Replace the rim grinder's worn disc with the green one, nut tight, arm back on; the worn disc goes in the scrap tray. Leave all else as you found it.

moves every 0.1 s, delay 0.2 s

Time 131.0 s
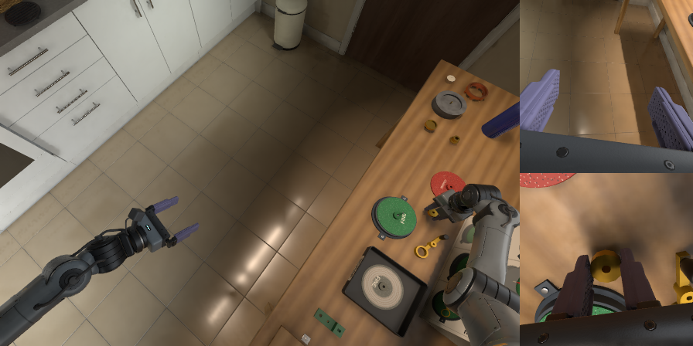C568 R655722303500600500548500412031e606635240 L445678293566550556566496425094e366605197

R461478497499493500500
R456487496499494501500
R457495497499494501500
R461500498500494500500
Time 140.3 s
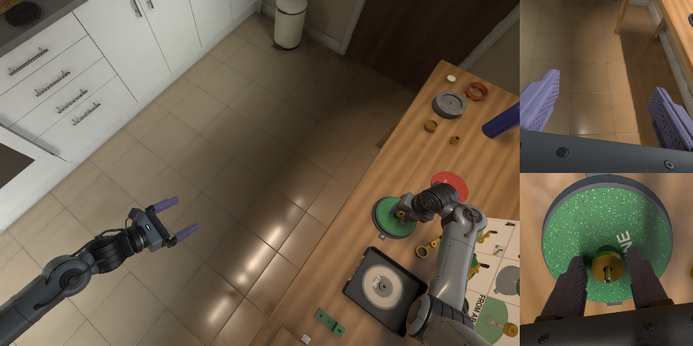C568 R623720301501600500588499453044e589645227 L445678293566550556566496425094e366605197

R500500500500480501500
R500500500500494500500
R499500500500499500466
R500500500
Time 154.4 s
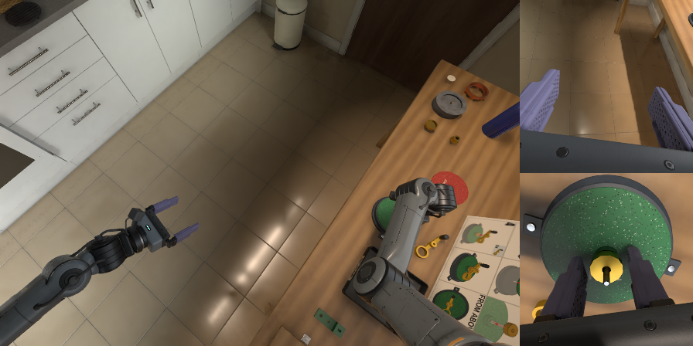C568 R623721301500600500505500600044e565645244 L445678293566550556566496425094e366605197

R500500500500447501500
R501500501501447500500
R500500500501446500500
R500500500501446500500
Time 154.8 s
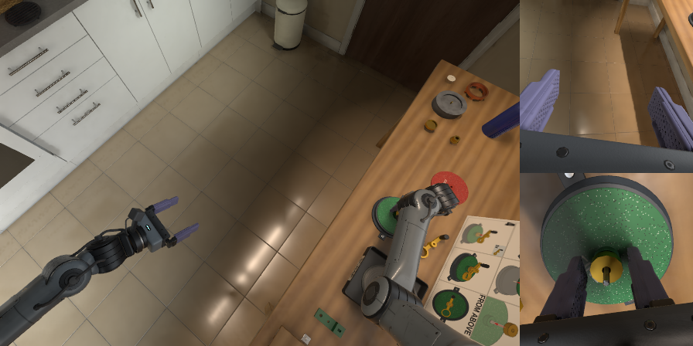C568 R623721301500600499429501571044e568648235 L445678293566550556566496425094e366605197

R500500500500446500500
R500500500500446500500
R500500500500447501500
R500500500500447501500
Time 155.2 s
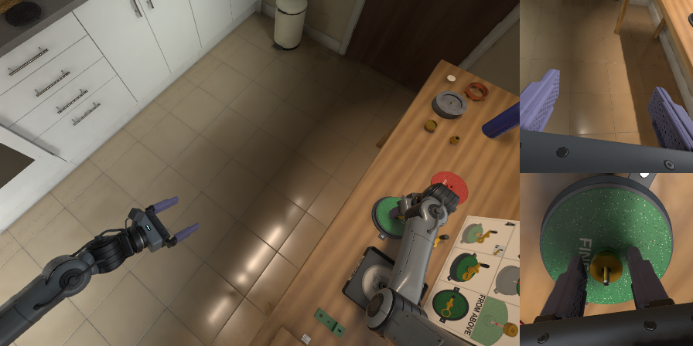C568 R623721301500600500400500495044e570649230 L445678293566550556566496425094e366605197

R500500501501446500500
R500500500501446500500
R500500499500446500500
R501500500500446500500
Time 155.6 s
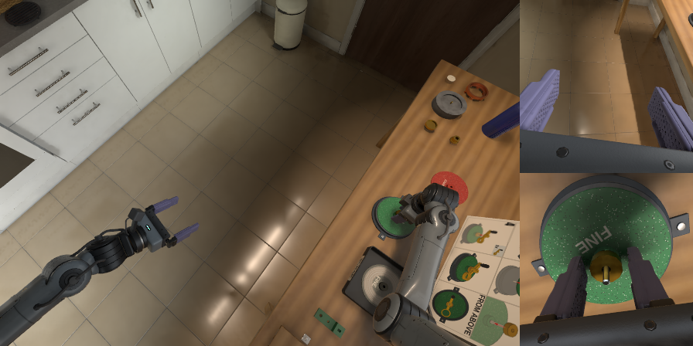C568 R623721301500600500436500423044e574649227 L445678293566550556566496425094e366605197

R500500501500446501500e512498502
R500500501500447501500
R500500501500447500500
R500500500500446500500
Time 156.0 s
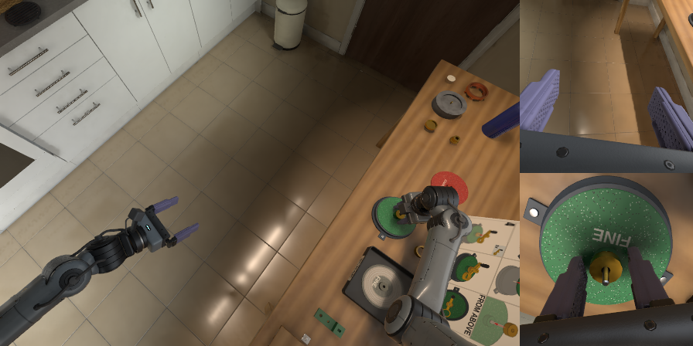C568 R623721301500600500515500401044e579648227 L445678293566550556566496425094e366605197

R500500499500446501500
R500500500500448501460e524492502
R500500500500454500460
R500500499500464500460
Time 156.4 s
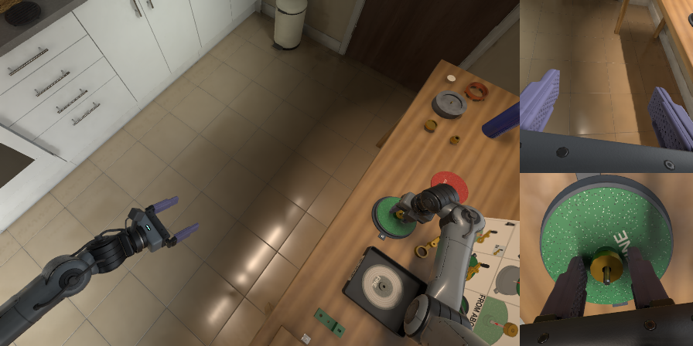C568 R623721301500600500583500444044e590645227 L445678293566550556566496425094e366605197

R500500499500480501500
R500500501500494501460
R500500501500500500468
hold
